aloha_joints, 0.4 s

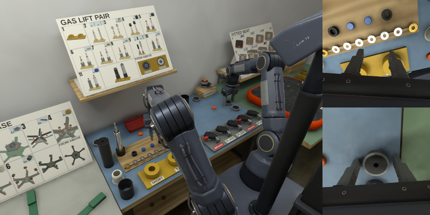R joints 16 30 -18 79 -9 62 -20, 466 -474 774, 0 0 -100, -12 -99 0, 65. L joints -21 20 -1 97 -20 71 0, 430 127 873, 0 0 -100, -47 -88 0, 48. Torso joints 334. Base. Camera -136 539 1507, 65 -51 -56, -63 -77 -4
[-0.374, 0.354, -0.010, 1.695, -0.341, 1.239, 0.007, 0.43, 0.286, 0.516, -0.311, 1.387, -0.164, 1.078, -0.356, 0.59, 0.334, 0.000, 0.000, 0.000]

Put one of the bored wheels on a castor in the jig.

[-0.374, 0.354, -0.010, 1.695, -0.341, 1.239, 0.008, 0.43, 0.287, 0.518, -0.310, 1.387, -0.164, 1.078, -0.357, 0.36, 0.334, 0.000, 0.000, 0.000]
